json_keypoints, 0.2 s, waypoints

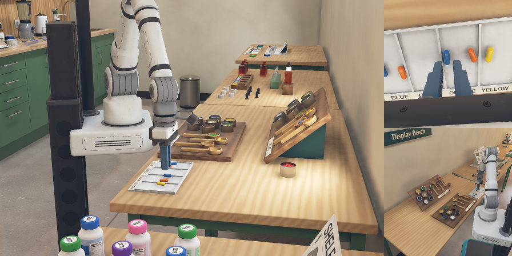R 179 -464 46, 1 0 -100, -36 -93 0, 14. Base. Camera 58 -1883 541, 13 96 -26, 99 -14 -1
{"arm": {"points": [178.5, -463.6, 165.9, 185.4, -447.8, 45.9, 173.1, -479.7, 45.9]}, "base": [0.0, 0.0, 0.000]}

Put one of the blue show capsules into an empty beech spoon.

{"arm": {"points": [174.2, -459.8, 155.8, 181.4, -442.7, 35.7, 167.7, -478.3, 35.9]}}
